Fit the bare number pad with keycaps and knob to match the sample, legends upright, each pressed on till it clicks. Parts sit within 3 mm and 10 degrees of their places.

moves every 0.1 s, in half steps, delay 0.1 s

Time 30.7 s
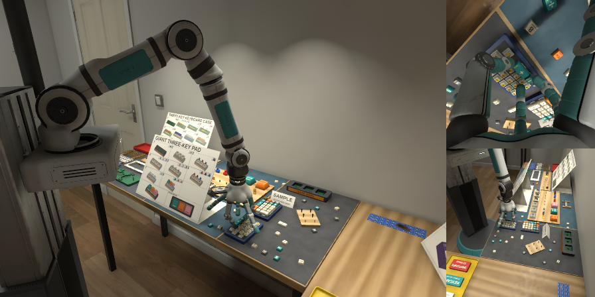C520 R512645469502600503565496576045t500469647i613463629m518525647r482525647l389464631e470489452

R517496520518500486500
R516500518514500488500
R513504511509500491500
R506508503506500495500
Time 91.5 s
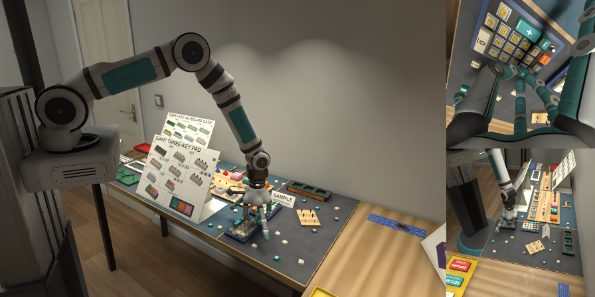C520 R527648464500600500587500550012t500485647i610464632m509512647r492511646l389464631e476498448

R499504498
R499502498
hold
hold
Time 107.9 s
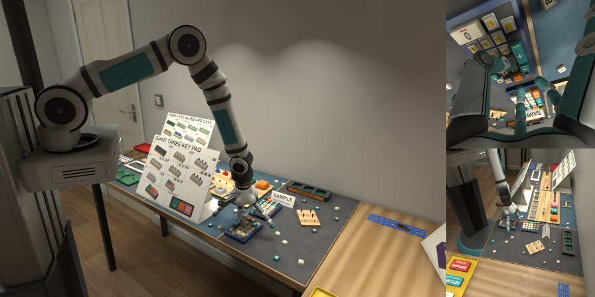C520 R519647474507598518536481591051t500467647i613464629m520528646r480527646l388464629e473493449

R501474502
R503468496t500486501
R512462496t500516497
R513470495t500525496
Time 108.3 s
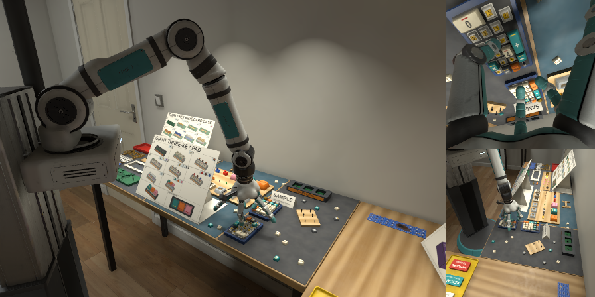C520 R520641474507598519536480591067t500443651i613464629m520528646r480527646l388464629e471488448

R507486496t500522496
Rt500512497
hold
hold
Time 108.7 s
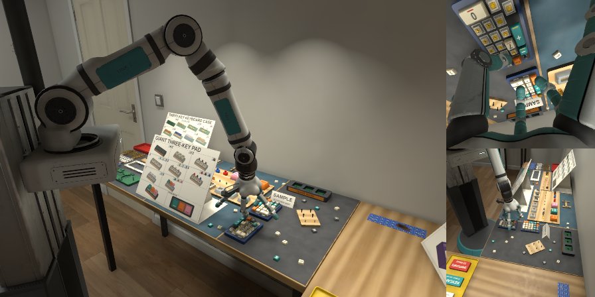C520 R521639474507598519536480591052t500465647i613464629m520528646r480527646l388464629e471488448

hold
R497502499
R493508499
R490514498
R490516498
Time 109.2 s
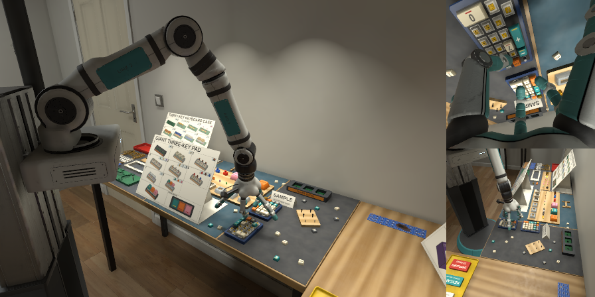C520 R520641475507598519536480591052t500465647i613464629m520528646r480527646l388464629e471489448

R491516500
R493510499
R495504498
R497506499
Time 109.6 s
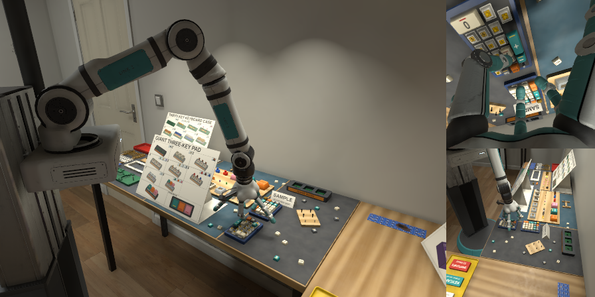C520 R519643475507598519536480591052t500465647i613464629m520528646r480527646l388464629e472490449

R499512498
R499516498
R498516496
R495514494
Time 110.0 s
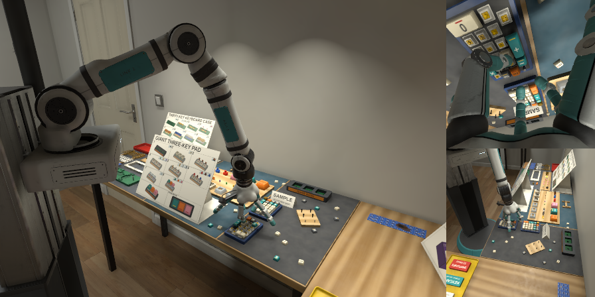C520 R519647475507598519536480591052t500466646i613464629m520528646r480527646l388464629e473493449

R492514489
R492518489
R493522490
R492526493t500491504
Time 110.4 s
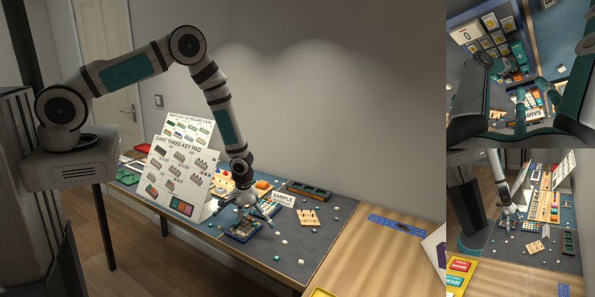C520 R518648473507598518536481591046t500475642i613464629m520528646r480527646l388464629e474494449

R493528495t500488506
R492532497t500483508
R492534497t500479510
R494532501t500474512
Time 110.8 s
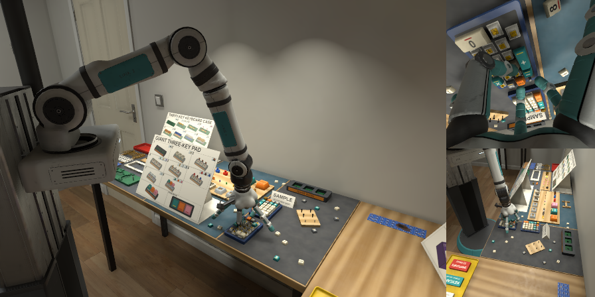C520 R517650471508598518536481591042t500482637i613464629m520528646r480528646l388464629e475495448

Rt500469514
R497516508t500465515
R502502512t500462515
R504494516t500462513
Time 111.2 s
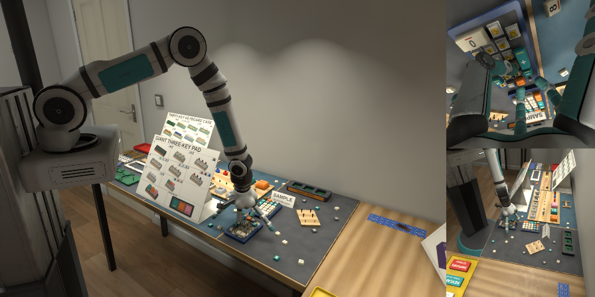C520 R518648472507598518536481591046t500476642i613464629m520528646r480527646l388464629e474494449

R507488517t500464509
R503480510t500469506
R500470500
R506464495t500497500
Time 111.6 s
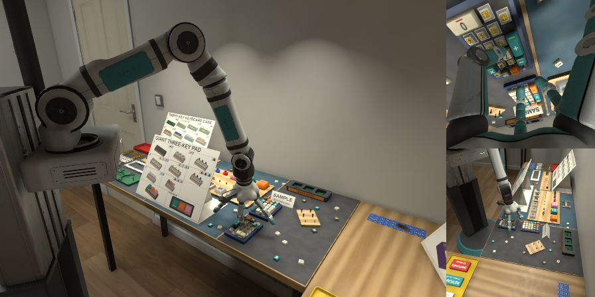C520 R519644475507598518536481591068t500442652i613464629m520528646r480527646l388464629e472491449

R515464494t500518497
R512478496t500523495
Rt500518495
R499498498t500509497
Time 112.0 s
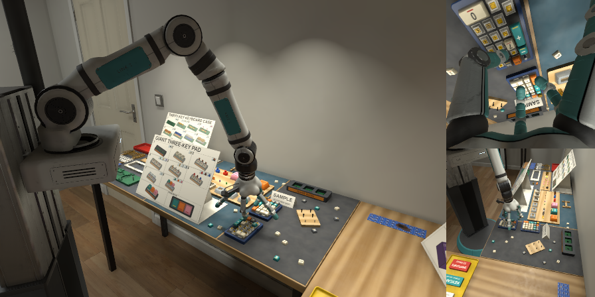C520 R521639474507598519536480591055t500462647i613464629m520528646r480527646l388464629e471488448

hold
hold
R500500496500504500500
R504500491498508501500
R512500480495520503500
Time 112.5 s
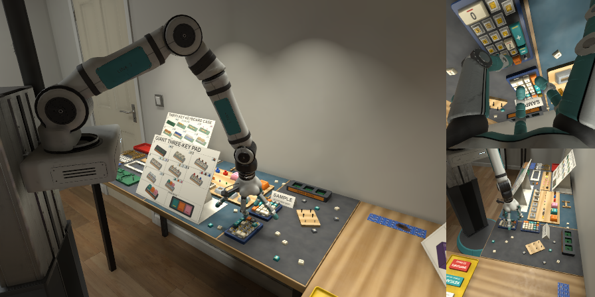C520 R521639474507598518538480590052t500466646i613464629m520528646r480527646l388464629e471488448

R519500467489532506500
R528502454486546507500
R538502444487560509500
R544504434488572511500
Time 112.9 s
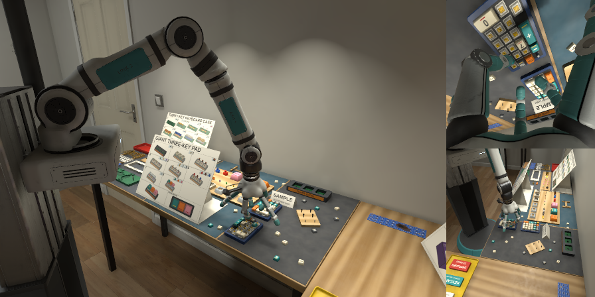C520 R527640466506599508562490578052t500466646i613464629m520528646r480527646l388464629e473490445

R554504422489584513500
R559504415494592510500
R559504410498594505500
R557504411499594503500
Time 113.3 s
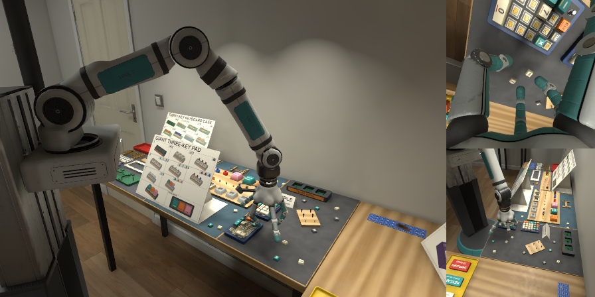C520 R539641449500600500597500525052t500466646i613464629m520528646r480527646l388464629e478498437

R556504412500592500500
R555506415499590498500
R551508421499584498500
R543512435499570498500
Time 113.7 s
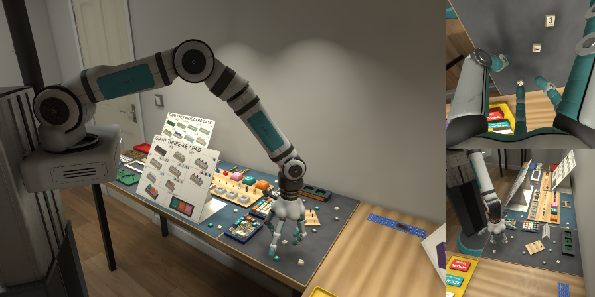C520 R552642430500600500591500457052t500466646i613464629m520528646r480527646l388464629e482507426

R533516451500554500500
R520520469500536500500
R509522482499518498500
R503518492499508498500
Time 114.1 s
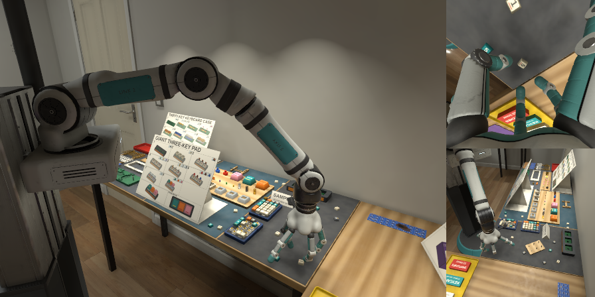C520 R558647421499600500570501428052t500466646i613464629m520528646r480527646l388464629e484515422

hold
hold
hold
hold
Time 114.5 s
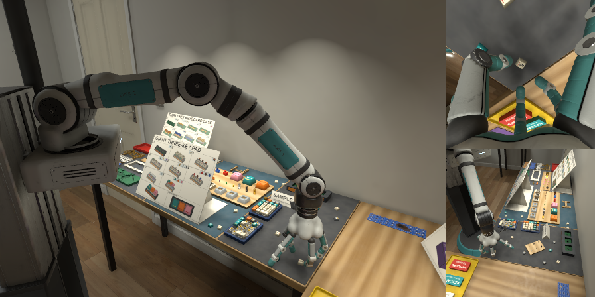C520 R559648420500600500568500427052t500466646i613464629m520528646r480527646l388464629e484516422

R498498501
R497498504
hold
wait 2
R497510499t500503500m499498500r502498500
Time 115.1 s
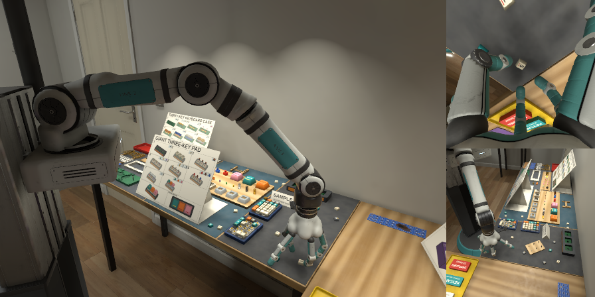C520 R559648421500600500568500427052t500466646i613464629m520528646r480527646l388464629e484516422

R496522500t500506500m497495500r504495500
R494528501500498500500t500509500m495492500r505492500
R496522500t500511500m493491500r506491500
R497516499t500511500m493491500r507491500
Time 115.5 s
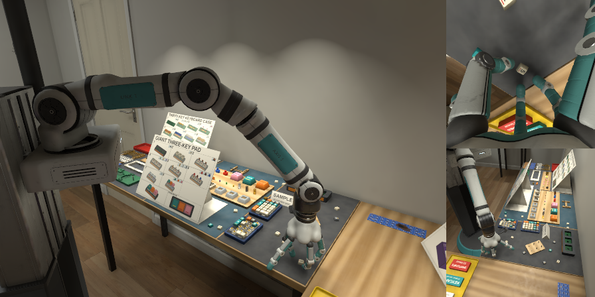C520 R558654421500600500569500427036t500474646i613464629m516522646r484521647l388464629e485520422

R500508500t500511500m493491500r507491500
Rt500506500m496495500r504495500
Rt500501500i499500501m499499500r501499500l501500501
R497500499t500501499i498501502m499499499r501499499l502500502
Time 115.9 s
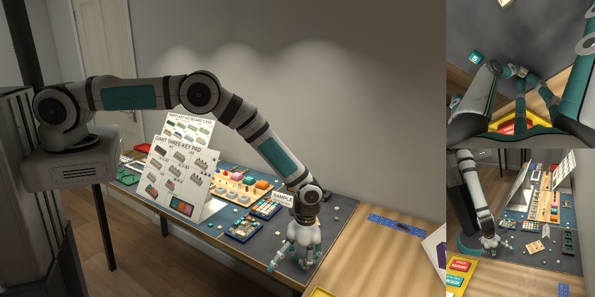C520 R558655421500600500569500427018t500483646i613464629m510514647r490514647l388464629e485521422

Ri497501503l502501502
Rl502501502
Rt500501500
Ri499500501l501500501
Rl501500501
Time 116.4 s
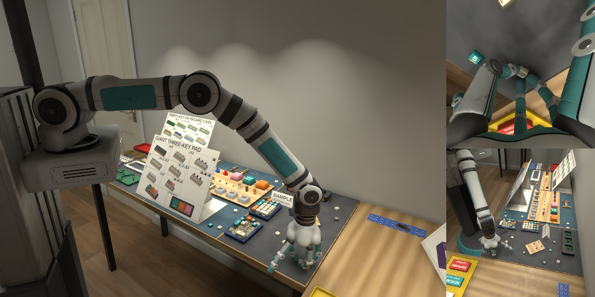C520 R558655421500600500569500427016t500485646i610464632m510514646r491513646l390464632e485521422

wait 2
Ri501500499
R497496499
R497494499
R500492500i499500501
R498484501i499500501
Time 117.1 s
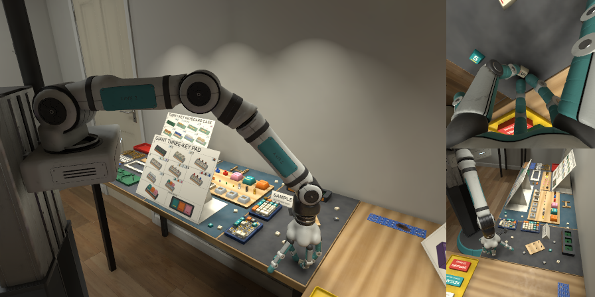C520 R558654421500600500569500427016t500485646i611464631m510514646r491513646l391464632e485521422

R497474499t500502501i502499498m499498501r501498501l497499497
R497464499t500503501m498497501r502497501
R499460498l497499497
R498474501t500501499m499499499r501499499l499500499
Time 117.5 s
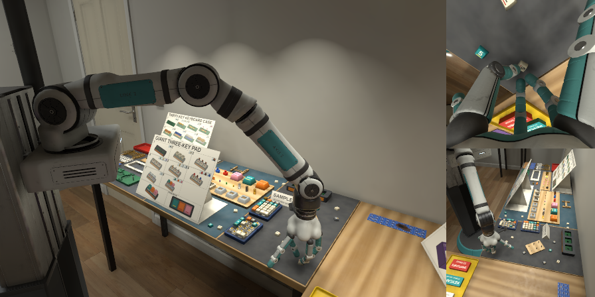C520 R558648421500600500569500427012t500487647i611464631m508512647r492511647l388464630e484515422

R497490499t500501500i503499497m499498500r501499500l499500499
hold
hold
hold
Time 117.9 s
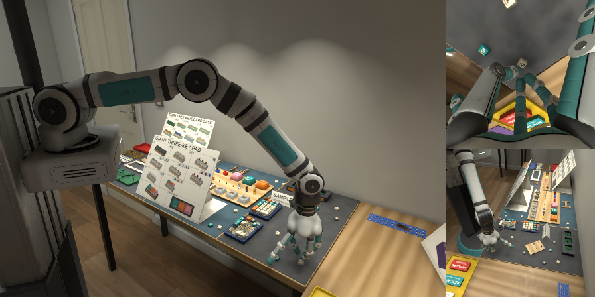C520 R558647421500600500569500427009t500488647i612464630m508510647r493510647l387464629e484514422

Rt500496500m501502500r498502500
R499500498t500493500m504505500r496505500
R501502497t500490500m506508500r494508500
R501504497500502500500t500489500m507510500r493510500
R501504497t500488500m507510500r493510500
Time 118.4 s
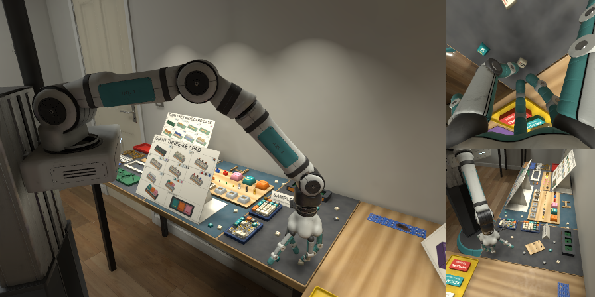C520 R558647420500600500568500427026t500478647i612464630m512517647r488517647l387464629e484515422

R501502497t500488500m507510500r493510500
R499500498t500491500m506508500r494508500
hold
Rm502503500
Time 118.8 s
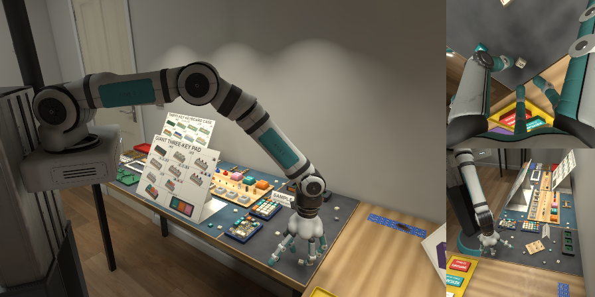C520 R559648420500600500568500427050t500466647i612464630m519526647r481527647l387464629e484516422

hold
R498500501t500503500i501500499m498498500r501498500
R495512503t500506500m496495500r504495500
R493524504t500509500m494492500r506492500
R495526503t500511500m493491500r507491500
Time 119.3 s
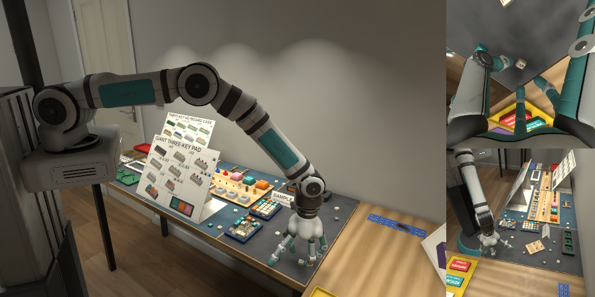C520 R558650421500600500568500427045t500470647i611464631m518525647r482525647l387464629e484518422

R498522501t500511500m493490500r507490500
R498516501t500512500i502499498m493490500r507490500
R500508500t500502499m499498499r501498499l500500501
R497502499t500502499i501499499m498498499r502498499l502500502
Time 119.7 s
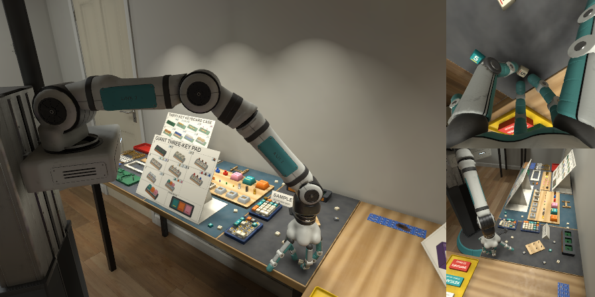C520 R558655421500600500568500427019t500483647i611464631m510514647r489514647l387464629e485521422

Rt500502499m499498499r501498499l503501503
Ri499500500r502498500l502501502
hold
Rm499499500
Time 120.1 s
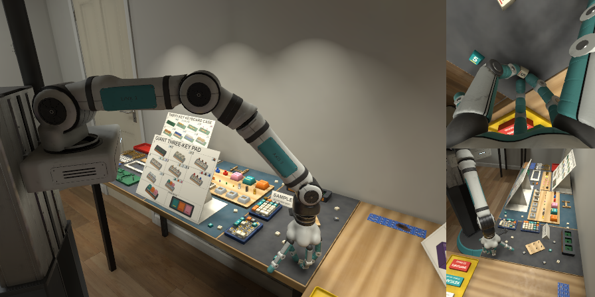C520 R558655421500600500568500427015t500485646i611464631m509513646r491513646l391465633e485521422

Ri499501501
Rl499499499
hold
R497496499
hold
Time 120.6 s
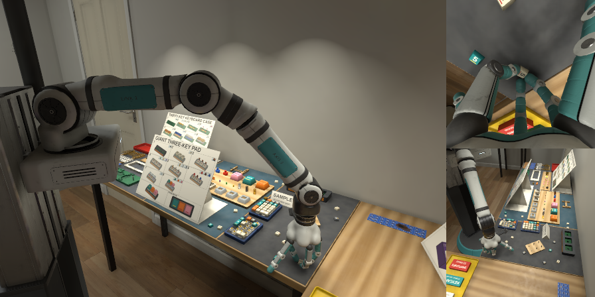C520 R558655421500600500568500427014t500485646i609465632m509512646r491512646l390464632e485521422

R500492500
R500484500
R497476499
R497466499
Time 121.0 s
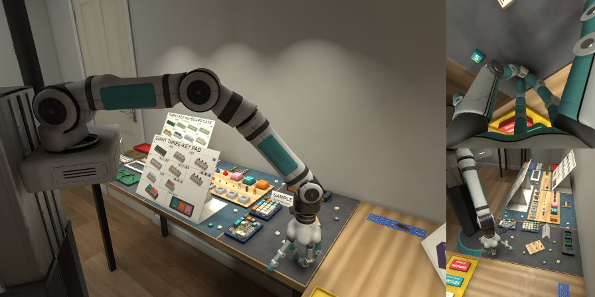C520 R558652421500600500568500427014t500485646i609465632m509512647r491512646l390464631e484519422

R500458500
R498470501
hold
hold
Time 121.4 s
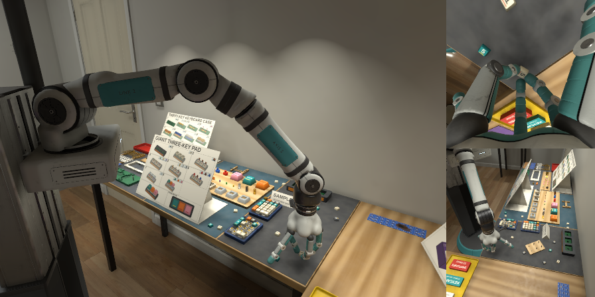C520 R558647421500600500568500427014t500485646i609465632m509512647r491512646l389464631e484514422

hold
R496490500500496500500
R491480505500492500500
R482480516500484500500
R467486528500472500500
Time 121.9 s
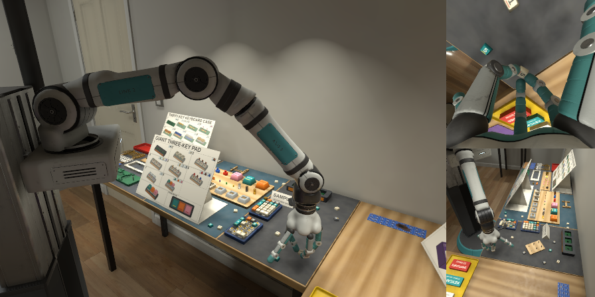C520 R557644422500600500571500430014t500485646i609465632m509512647r491512646l389464631e483510423

R451490544500454500500
R438492557500440500500
R428496569500432500500
R421498573500428500500
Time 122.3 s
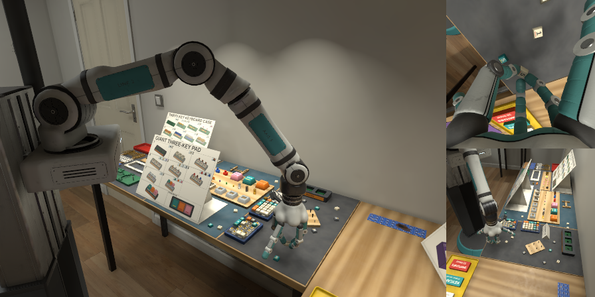C520 R546643433500600500592500461014t500485646i609465632m509512647r491512646l389464631e480500430

R419498574500424500500
R421498573500424500500
R425500568501430502500
R432502560501436502500
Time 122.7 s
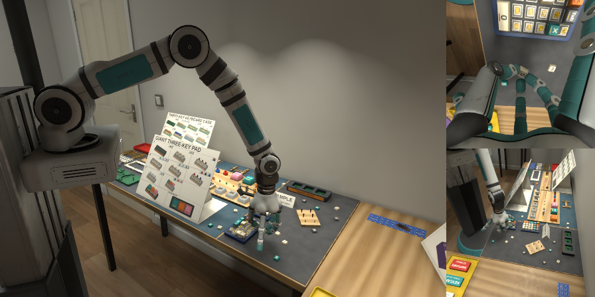C520 R529643449501600499599500517014t500485646i609465632m509512647r491512646l389464631e475492440

R446506548501450502500
R461510534500464500500
R478512518502478499500
R489510508503490501500
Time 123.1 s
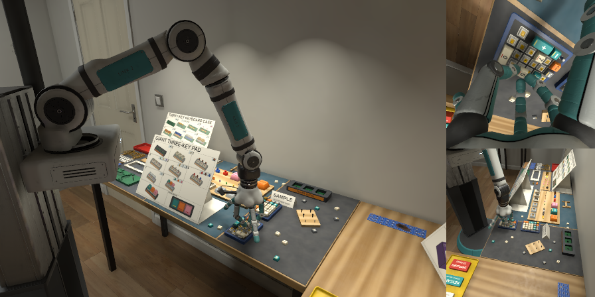C520 R518645459501600499587500549014t500485646i609465632m509512647r491512646l389464631e473491446

R494506501
R499502498500500500500
hold
R499498498
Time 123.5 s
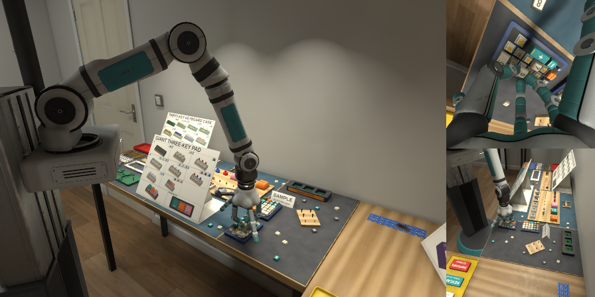C520 R518646459500600500586500552014t500485646i609465632m509512647r491512646l389464631e474492447

hold
hold
hold
R500498496
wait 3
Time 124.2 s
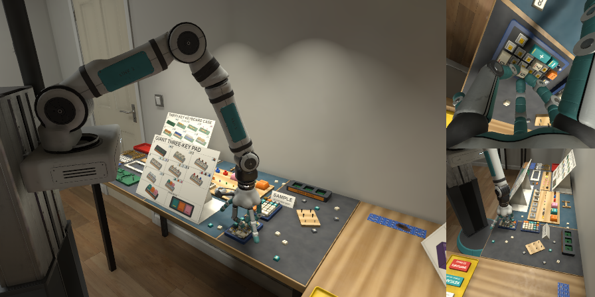C520 R518646459500600500586500552014t500485646i609465632m509512647r491512646l389464631e474492446

R497502499500498500500
R497504499
R497506499500498500500
R499508498
R499508498
